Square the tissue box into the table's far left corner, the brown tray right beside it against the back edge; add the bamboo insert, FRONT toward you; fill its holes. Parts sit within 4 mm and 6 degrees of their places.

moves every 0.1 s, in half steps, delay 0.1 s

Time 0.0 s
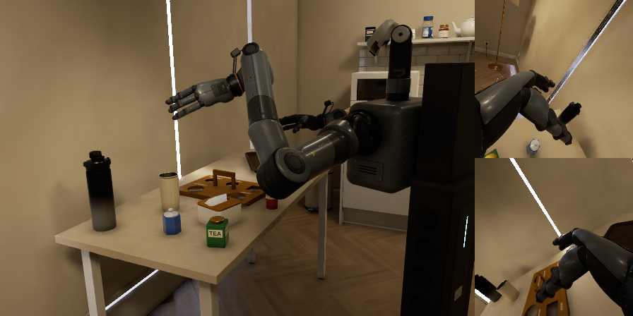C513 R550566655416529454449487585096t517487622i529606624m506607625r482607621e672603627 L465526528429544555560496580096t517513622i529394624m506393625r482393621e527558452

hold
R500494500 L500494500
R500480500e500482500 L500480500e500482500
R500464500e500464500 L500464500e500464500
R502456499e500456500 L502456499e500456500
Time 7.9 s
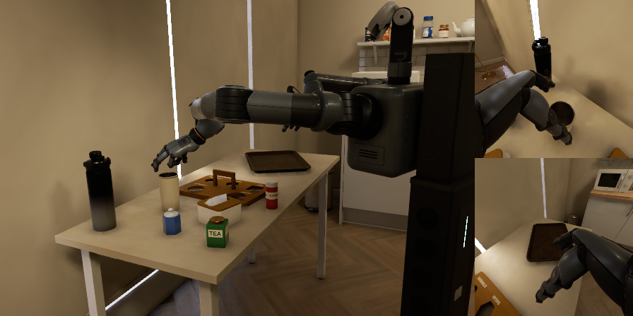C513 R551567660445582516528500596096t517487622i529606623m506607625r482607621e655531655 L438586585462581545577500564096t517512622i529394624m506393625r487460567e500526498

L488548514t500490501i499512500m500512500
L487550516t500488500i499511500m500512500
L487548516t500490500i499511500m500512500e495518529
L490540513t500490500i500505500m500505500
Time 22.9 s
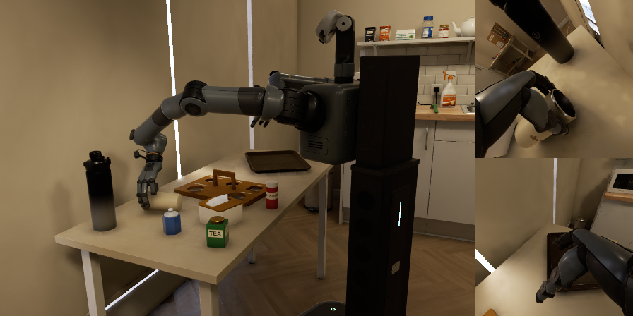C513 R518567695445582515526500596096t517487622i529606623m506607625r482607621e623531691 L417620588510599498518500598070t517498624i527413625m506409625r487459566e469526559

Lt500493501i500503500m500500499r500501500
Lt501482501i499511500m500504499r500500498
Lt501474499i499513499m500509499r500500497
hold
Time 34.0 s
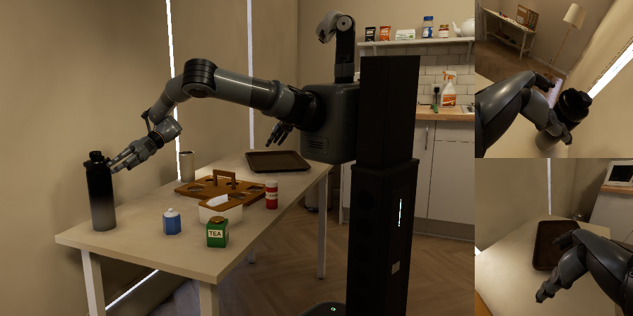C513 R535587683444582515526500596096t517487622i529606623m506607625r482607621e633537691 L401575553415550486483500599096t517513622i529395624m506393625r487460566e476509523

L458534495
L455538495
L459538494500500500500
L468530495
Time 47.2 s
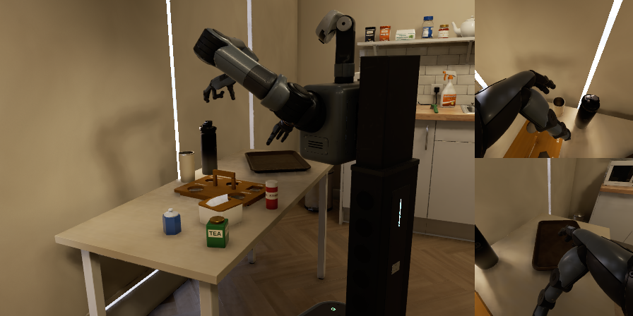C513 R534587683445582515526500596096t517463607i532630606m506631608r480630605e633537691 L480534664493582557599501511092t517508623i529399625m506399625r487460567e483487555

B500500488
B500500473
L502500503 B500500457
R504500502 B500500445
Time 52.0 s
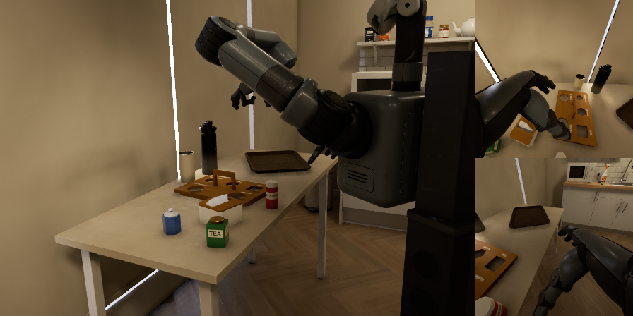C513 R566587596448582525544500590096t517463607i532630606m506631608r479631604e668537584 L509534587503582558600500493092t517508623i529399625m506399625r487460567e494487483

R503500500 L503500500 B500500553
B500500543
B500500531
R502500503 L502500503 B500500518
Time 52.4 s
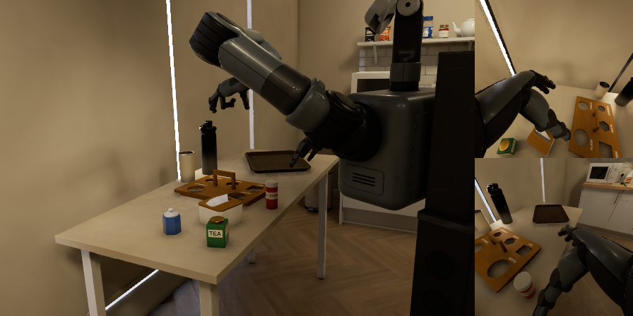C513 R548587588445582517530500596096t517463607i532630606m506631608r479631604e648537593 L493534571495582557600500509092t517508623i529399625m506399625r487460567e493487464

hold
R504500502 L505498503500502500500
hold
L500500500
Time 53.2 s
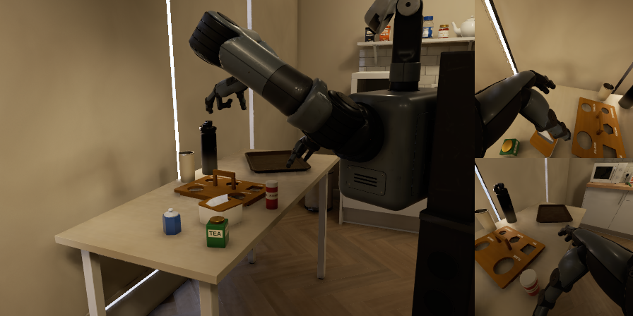C513 R546587587445582516528500596096t517463607i532630606m506631608r479631604e645537594 L491534570494582557600500510092t517508623i529399625m506399625r487460567e493487460

R498496471502504506500
R494492448505506509500
R491488428507508512500e431494504
R488486405508510517500e396474501
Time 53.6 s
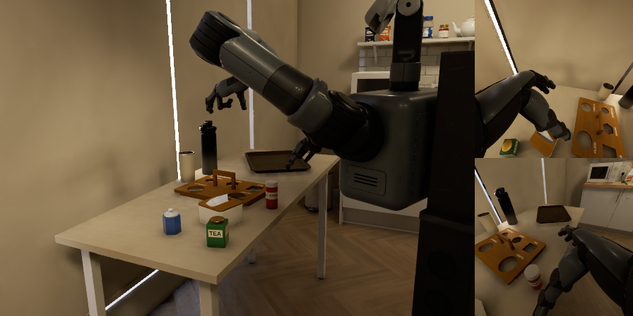C513 R546586579441579520531499595096t517463607i532630606m506631608r479631604e640539594 L492534570494582557600500510092t517508623i529399625m506399625r487460567e493487460

R485486392509512518500e363466489
R476490396509514518500e340440467
R469494410509514518500e334406440 Le500502500
R460496422511514520500e343402413
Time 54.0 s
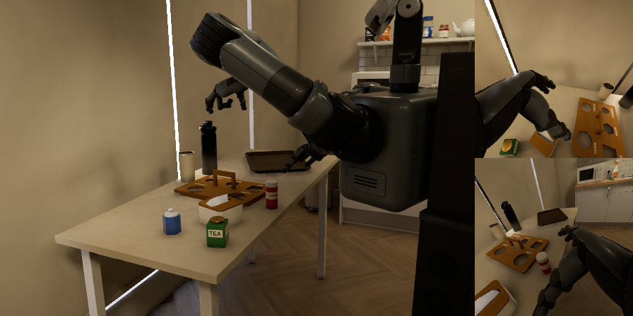C513 R541583558433568530540498592096t517463607i532630606m506631608r479631604e612531591 L491534570494582557600501510092t517508623i529399625m506399625r487460567e493488460

R434500430512516524500e355430393
R407514441513518526500e374470383
R396540466512516524500e402508397
R397564490509512521500
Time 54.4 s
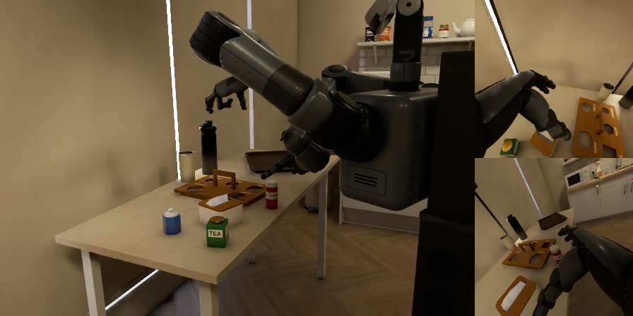C513 R526585544427552545551498586096t517463607i532630606m506631608r479631604e581516569 L491534569494582557600500510092t517508623i529399625m506399625r487460567e493488460

R404576502507510518500
R414578505507508515500
R428570503506506513500e479588461
R444556501505504509500e493590475
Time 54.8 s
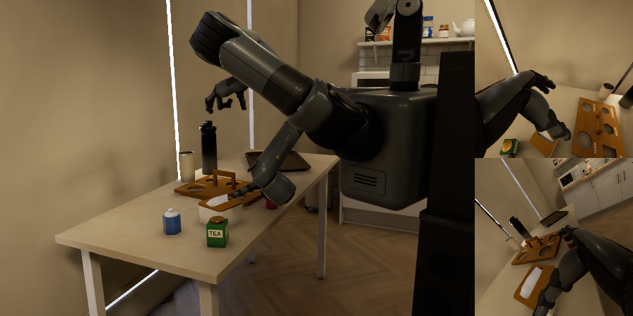C513 R505600545425539554559500581096t517463607i532630606m506631608r479631604e568529553 L491534570494582557600500510092t517508623i529399625m506399625r487460567e493488460

R461542503502502506500e500572484
R477528503501500504500e504550492
R491516502e505532503
R498506501e504520505
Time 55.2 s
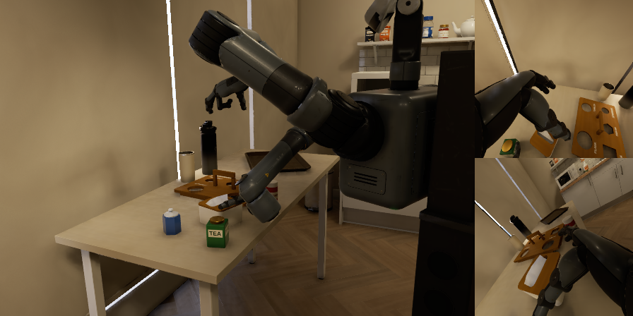C513 R498607545425534557561501580096t517463607i532630606m506631608r479631604e567545549 L491534570494582557600500510092t517508623i529399625m506399625r487460567e493487460

hold
hold
R500500500500500500500
hold
R498502501
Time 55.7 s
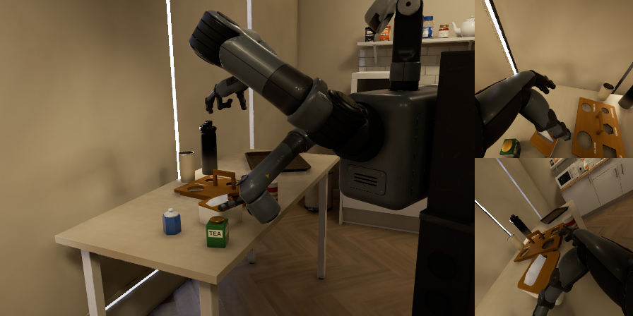C513 R497608545425534556560501580096t517463607i532630606m506631608r479631604e568547549 L491534570494582557600500510092t517508623i529399625m506399625r487460567e493487460

R495508504
R489516509e504522499
R481526515499502498500e507538497
R478534517e509544493
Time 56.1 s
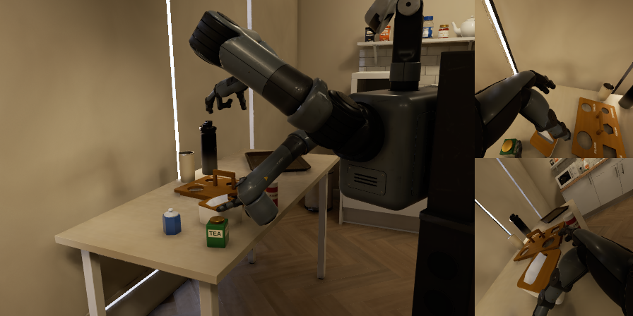C513 R495610546425534557561501580096t517463607i532630606m506631608r479631604e568549549 L491534569494582557600500510092t517508623i529399625m506399625r487460567e493487460

R477536519e508542488
R477534519
R480526516
R486518511
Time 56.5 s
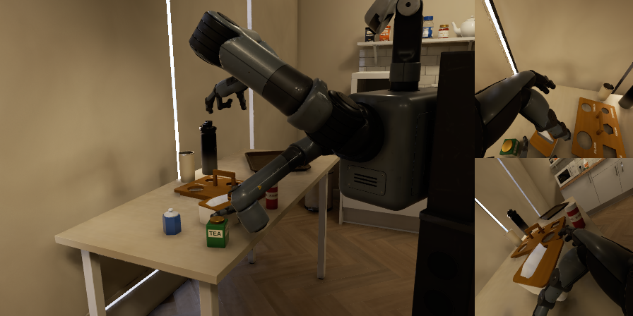C513 R490618550426535557561501579096t517463607i532630606m506631608r479631604e570557546 L491534570494582557600500510092t517508623i529399625m506399625r487460567e493488460

hold
hold
hold
hold
R500500500t500503501i500497503m500497503r500496503
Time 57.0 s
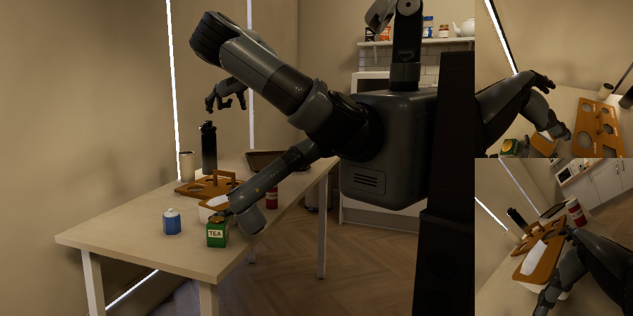C513 R489619551425535557561501579096t517463607i532630606m506631608r479631604e570559545 L491534570494582557600500510092t517508623i529399625m506399625r487460567e493488460

Rt500504503i499495505m500495505r501494505
Rt500505503m500495504
Rt500504505i499495504m500494504r501495504
Rt500504505i499494504m500494504r501495504
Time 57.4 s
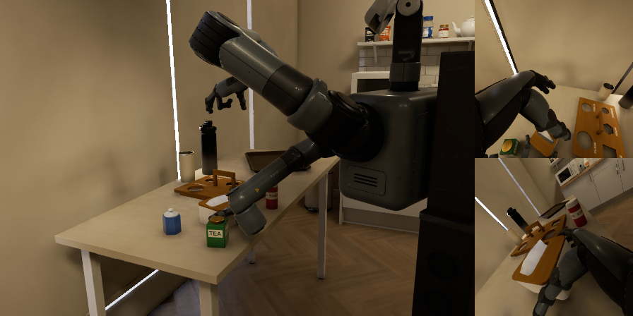C513 R489619551425535557561501579096t517468609i531625611m506626612r480625609e570559545 L491534570494582557600500510092t517508623i529399625m506399625r487460567e493488460

Rt500505505i499494504m500495504r501495504
Rt500505503i500501500m500496504r501495504
Ri500502498m500495503r501495504
Rt500497498m500495503r501495504
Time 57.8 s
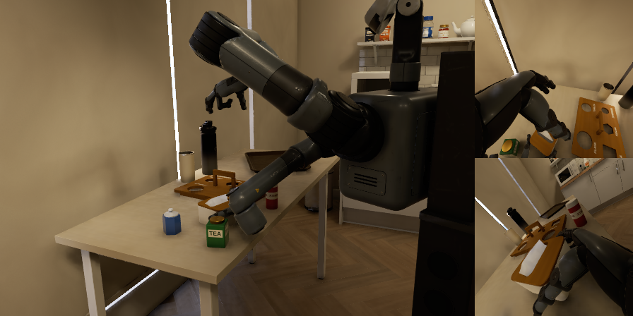C513 R489619551425535557561501579096t517473615i531622613m506620617r481619614e570559545 L491534570494582557600500510092t517508623i529399625m506399625r487460567e493488460

Rm500495503r501494503
Ri500501499m500496503r501494503
Rt500499499i500502499m500496503r501494503
Rm500495503
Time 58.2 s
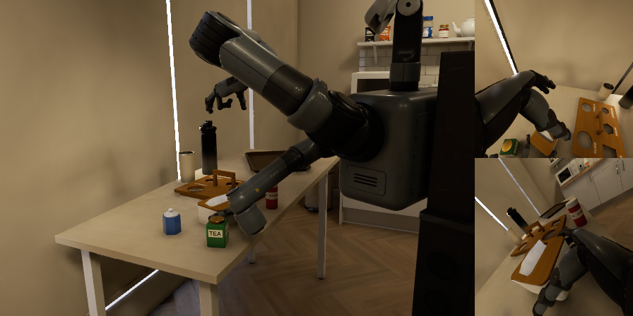C513 R489619551425535557561501579096t517470613i531623612m506614621r481612618e570559545 L491534570494582557600500510092t517508623i529399625m506399625r487460567e493488460

Rm500495503r500496502
Rm500494502r500501500
Rm500494501r500502499
Rt500505503i500497501m500498500
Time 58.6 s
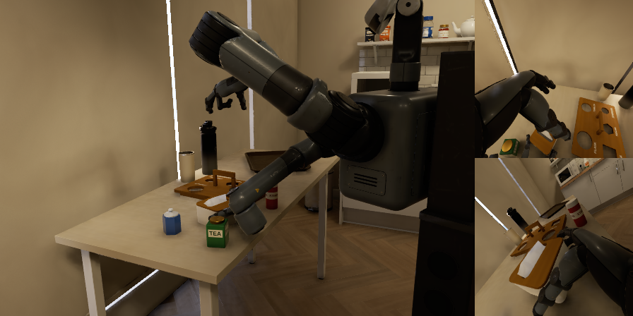C513 R489619551426535557561501579096t517469612i531624611m506609624r482610620e570559545 L491534570494582557600500510092t517508623i529399625m506399625r487460567e493488460

Rt500515508i500493504m500496501
Rt499523510i500488506m500493501r500498500
Rt499519507i500489505m500491501r500497501
Rt500515505i500490504m500487502r500497501
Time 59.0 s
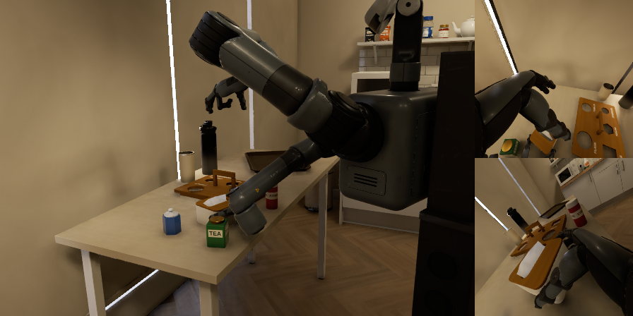C513 R489619551425535557561501579096t517482620i530615616m506608624r482609619e570559545 L491534569494582557600500510092t517508623i529399625m506399625r487460567e493488460

Ri500494503m500484503
Rt499514504i500496502m500483502r500497501
Ri500496502m500483502
Rt500520504i500490504m500477500r501492502
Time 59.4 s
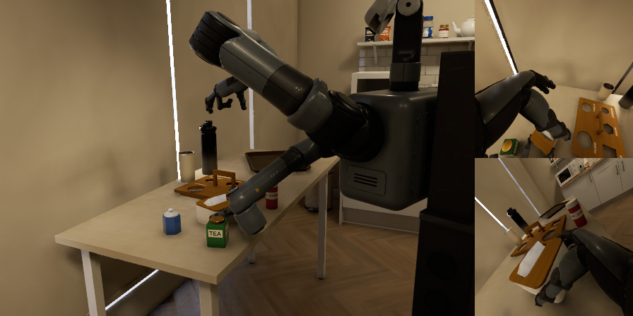C513 R489619551426535557561501579096t516483620i530610618m506608624r482607620e570559545 L491534570494582557600500510092t517508623i529399625m506399625r487460567e493488460

R500498500t500521504i500490505
R500484500t500522504i500491504
R502466503
R508444507500502500500
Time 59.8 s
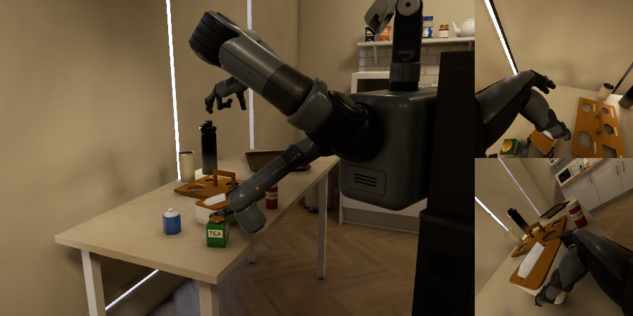C513 R489617551426535557561501579096t516483620i529608620m506606624r482605621e570558545 L491534570494582557600500510092t517508623i529399625m506399625r487460567e493488460

R518426516500504500500
R539414533500508500500e509428559
R559410548501510502500t500520504i500491503e512398560
R569410557501512502500e516378552
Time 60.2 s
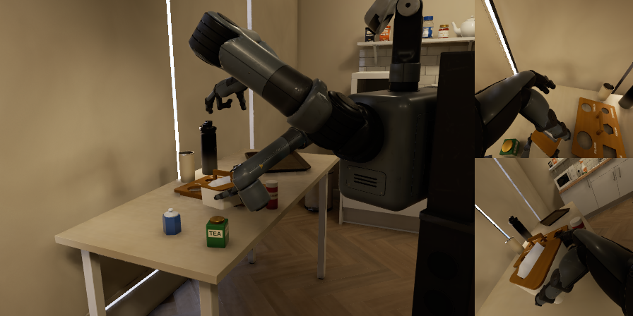C513 R495601556428535559564501577096t517483620i529609620m506606624r482605621e571547555 L491534570494582557600500510092t517508623i529399625m506399625r487460567e493488460

R576412562501514502500e522372537
R580418564500516500500t499519503i500491502m500478500r500494502e531370526
R582426567500516500500e540372514
R587434571500516500500t498518503i500491503m500477501r500493502e544376501
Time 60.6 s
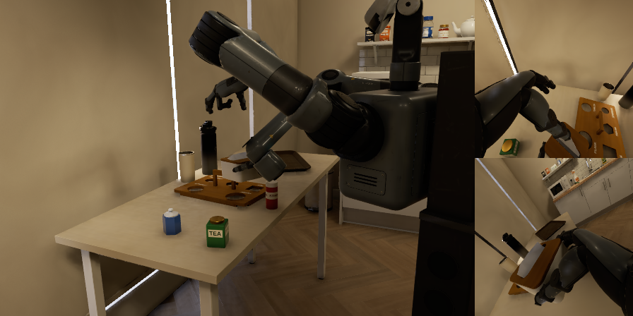C513 R512584570433535566571501571096t518484621i529609620m506607624r482606621e576520564 L491534570494582557600500510092t517508623i529399625m506399625r487460567e493487460

R593442574500518500500i500490504m500476501r500493502e553396506
R595452577501520502500i500490504r500493502e564430526
R598464581500518500500i500489504m500475501r500493502e574452538
R597474583500518500500i500489504e578464540
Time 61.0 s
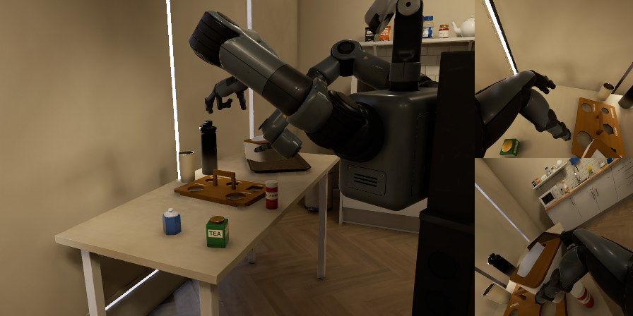C513 R532573587442535573578501562096t518484621i530610620m506607624r482606621e588498567 L491534569494582557600500510092t517508623i529399625m506399625r487460567e493487460

R599482582500518500500t497517503i500489503r500492502e577472536
R599488579501518502500i500488503r500492502
R601492581501518502500i500489503r500492502
R601496581500518500500i500490503r500492502
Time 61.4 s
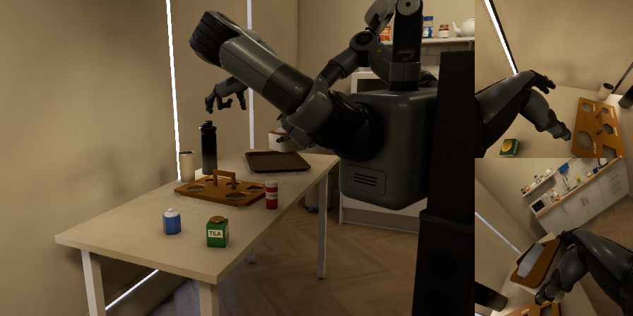C513 R553569606451535580585501552096t517484621i529609620m506607624r482606621e605491575 L491534570494582557600500510092t517508623i529399625m506399625r487460567e493487460

R599496582500518500500i501490503r500492502e588500527
R598496581500518500500i501490503m500475501r500492502
R599496579502518499500i501490503r500492502
R598494578502518499500i501490503r500492502e592514513
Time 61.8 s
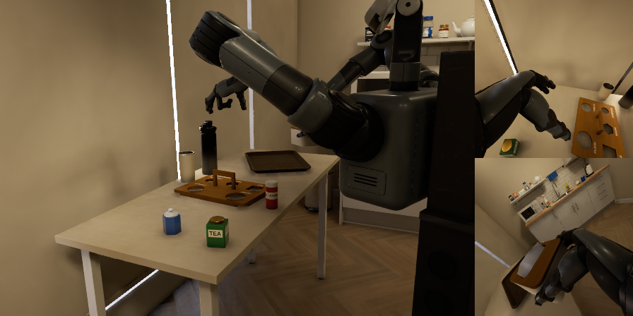C513 R575568624461535585591501541096t517484621i529609620m506607625r482606621e624490581 L491534570494582557600500510092t517508623i529399625m506399625r487460567e493487460

R592496573500516500500i501490503r500492502e602530516
R581496563500514500500i501490503r500492502e589532508
R565496553503512500500i501490503r500492502e569530503
R544496536503508500500i501490503r500492502e552526502
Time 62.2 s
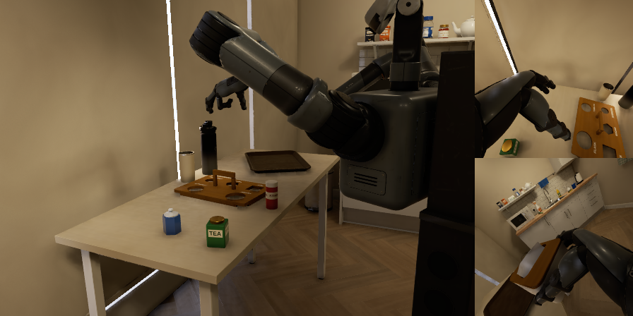C513 R594568640471535589595501530096t517484621i529609620m506607625r482606621e645495584 L492534570494582557600500510092t517508623i529399625m506399625r487460567e493487460

R527498522500506500500i501491503r500492502
R512498508i501491503r500492502
R504498502i501491503r500492502
Ri501491503r500492502
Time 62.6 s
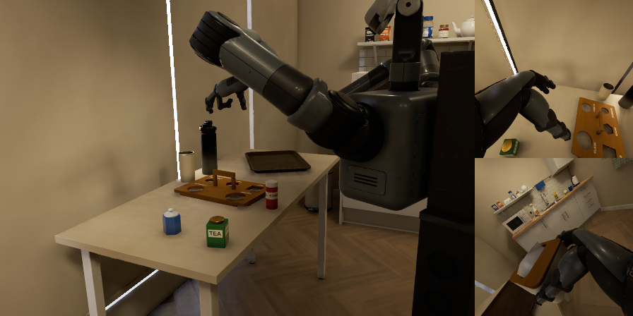C513 R599567644474535590596501527096t517484621i530610620m506607625r482606621e652499584 L491534570494582557600500510092t517508623i529399625m506399625r487460567e493487460

Ri501491503r500492502
Rt497518503i501491503r500492502
R499498498503500500500i501491503r500492502
Ri501491503r500492502
Ri501491503r500491502
R502500499500500500500i501491503r500491502
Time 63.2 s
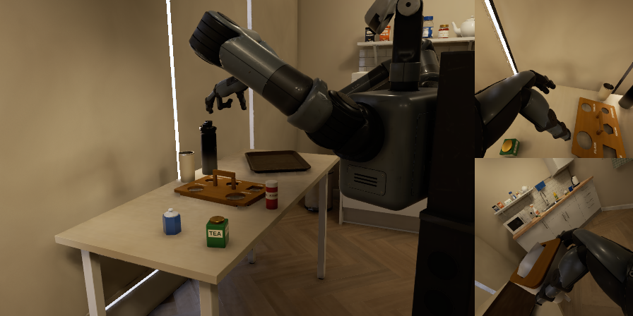C513 R599567644474535590596501527096t517484621i530610620m506607625r482606621e652499584 L491534570494582557600500510092t517508623i529399625m506399625r487460567e493487460

Ri501491503r500491502 B500500504
Ri501491503r500491502 B501500510
R499498498i501491503r500491502 B502500519
Ri501491503r500491502 B502500527
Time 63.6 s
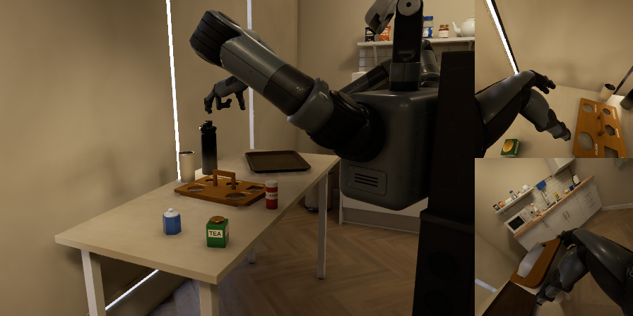C513 R596568644473535590596501529096t517484621i530610620m506607625r482606621e651499584 L490534568493582557599501511092t517508623i529399625m506399625r487460567e493487459

R494498499i501491503r500491502 L496500498 B502500534
Rt498518503i501491503r500491502 B503500540
Ri501491503r500491502 L499500496 B503500546
R499498498i501491503r500491502 B504500551
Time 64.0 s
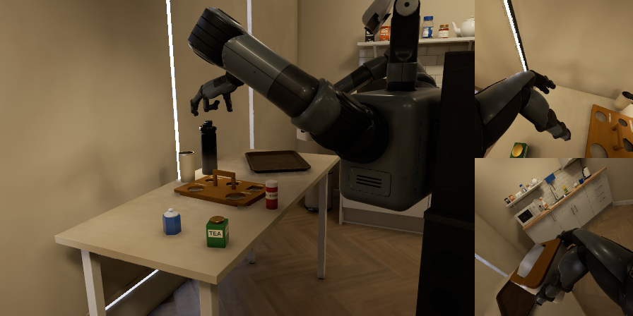C513 R576567643463535586592501539096t517484621i530610620m506607625r482606621e639499589 L479534555487582556598500522092t517508623i529399625m506399625r487460567e494487449

Ri501491503r500491502 B504500556
Ri501491503r500491502 B505500562
R499498498i502491503r500491502 B505500567
Ri502491503r500491502 L500498497 B505500572
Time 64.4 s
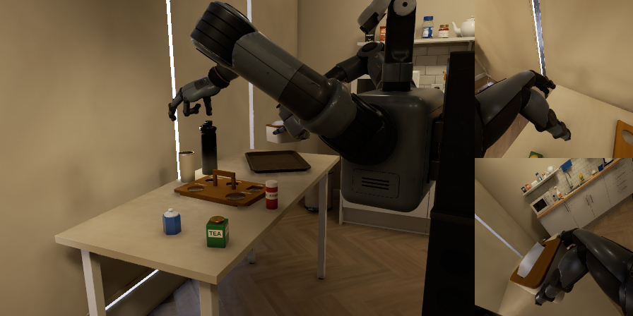C513 R545568636449535579584501554096t517484621i530610620m506607625r482606621e617499594 L465534533477582553592500539092t517508623i529399625m506399625r487460567e498488432

Ri502491503r500491502 B505500575
R500498497i502491503r500491502 L500498497 B506501579
Ri502491503r500491502 B506501581
Ri502491503r500491502 B506501583
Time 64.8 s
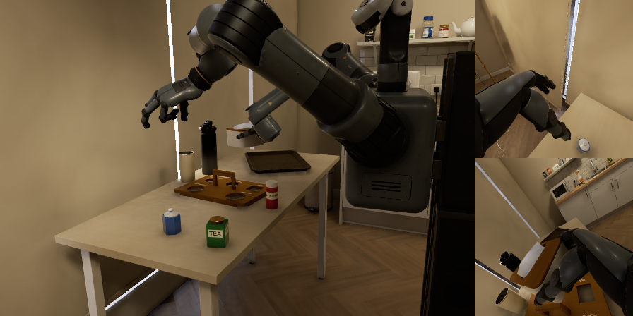C513 R507568619432535565569501572096t517484621i530610620m506607625r482606621e587499595 L452534501466582547581500559092t517508623i529399625m506399625r487460567e507488410

Ri502491503r500491502 L500500497 B506501584
Ri502491503r500491502 B507501585
Ri502491503r500491502 B507501585
Ri502491503r500491502 B506501584
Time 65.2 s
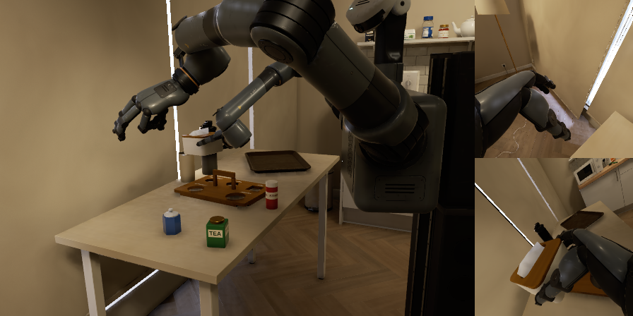C513 R470568591418535546549501587096t517484621i530610620m506607625r482606621e555499588 L447534462455582537564500577092t517508623i529399625m506399625r487460567e524488389

Ri502491503r500491502 B506501583
Ri502491503r500491502 B506501581
Ri502491503r500491502 B506501579
R502498499i502491503r500491502 B505501575
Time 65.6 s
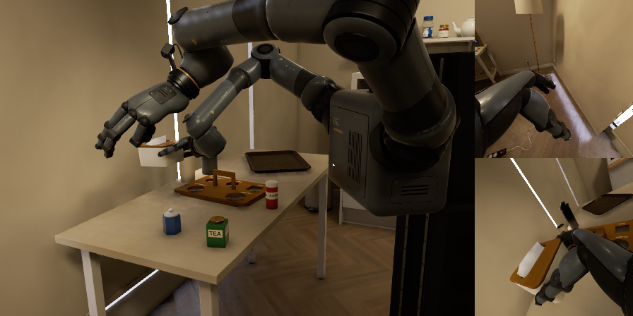C513 R443568556409535524526501597096t517484621i530610620m506607625r482606621e525499573 L452534425448582524543500590092t517508623i529399625m506399625r487460567e544488372

Ri502491503r500491502 B505501571
Ri502491503r500491502 B505501567
Ri502491503r500491502 B505501563
R501498502i502491503r500491502 B504501557
